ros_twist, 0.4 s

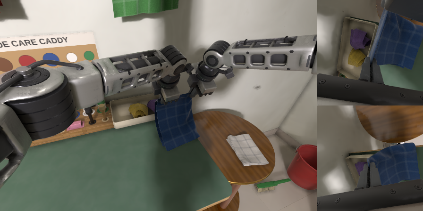R 612 -235 935, 45 7 -89, -88 -14 -46, 4. L 592 -113 935, 46 0 -89, -87 -19 -45, 4. Base. Head -10 37. Camera 126 -15 1265, 79 -14 -60, -17 -99 0

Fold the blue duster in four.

right_twist: {linear: {x: 0.018, y: -0.015, z: -0.057}, angular: {x: 0.00, y: -0.05, z: -0.01}}
right_gripper: {position: 0.000}
left_twist: {linear: {x: 0.020, y: -0.016, z: -0.058}, angular: {x: 0.01, y: -0.05, z: -0.01}}
left_gripper: {position: 0.000}
cmd_vel: {linear: {x: 0.000, y: 0.000}, angular: {z: 0.000}}
head: {pan: 0.00, tilt: 0.00}
